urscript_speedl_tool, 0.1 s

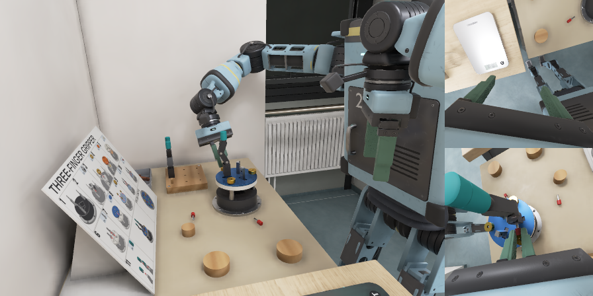R -10 344 842, 28 85 -45, -96 21 -20, 11. L 251 192 453, 0 100 0, 30 0 95, 94. Base. Camera 473, -1 33 94, 100 4 0

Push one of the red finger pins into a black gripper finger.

speedl(in_tool([0.019, 0.000, 0.011, 0.00, 0.00, 0.00]), a=5) # right
rq_move(235) # right
speedl(in_tool([0.000, 0.000, 0.000, 0.00, 0.00, 0.00]), a=5) # left
rq_move(36) # left
set_base([0.000, 0.000, 0.00])
